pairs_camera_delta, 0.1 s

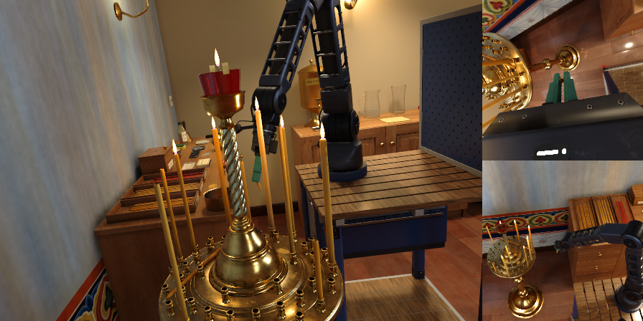R 43 49 943, -17 99 -2, 10 4 99, 7. Camera 478, -14 -95 -27

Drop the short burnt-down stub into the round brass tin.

position x=-37 y=-4 z=+66 rotation rx=+1.0 ry=+5.7 rz=+0.0 grip=-6
